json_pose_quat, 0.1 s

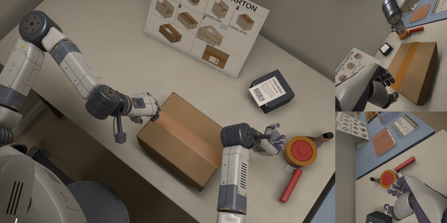R 761 -286 177, 88 14 -46, -17 -80 -57, 30, tips 15 26 124, 21 70 126, 4 72 125, -13 72 122, -28 75 109. L 457 13 217, 0 0 -100, -92 39 0, 24, tips 15 -27 124, 21 -66 126, 4 -66 125, -12 -67 122, -28 -69 109. Base. Camera 273 -303 1317, 22 25 -94, 76 -65 0
{"right": {"position": [0.761, -0.286, 0.177], "rotation": [0.216, -0.824, 0.228, -0.471], "gripper": 0.030, "thumb": [0.015, 0.026, 0.124], "index": [0.021, 0.070, 0.126], "middle": [0.004, 0.072, 0.125], "ring": [-0.013, 0.072, 0.122], "little": [-0.028, 0.075, 0.109]}, "left": {"position": [0.457, 0.013, 0.217], "rotation": [0.001, -0.552, 0.834, 0.001], "gripper": 0.024, "thumb": [0.015, -0.027, 0.124], "index": [0.021, -0.066, 0.126], "middle": [0.004, -0.066, 0.125], "ring": [-0.012, -0.067, 0.122], "little": [-0.028, -0.069, 0.109]}, "base": [0.000, 0.000, 0.000]}

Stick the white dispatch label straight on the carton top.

{"right": {"position": [0.764, -0.235, 0.177], "rotation": [0.259, -0.754, 0.387, -0.464], "gripper": 0.035, "thumb": [0.015, 0.022, 0.125], "index": [0.021, 0.072, 0.126], "middle": [0.004, 0.072, 0.126], "ring": [-0.013, 0.073, 0.122]}, "left": {"little": [-0.027, -0.070, 0.109]}}
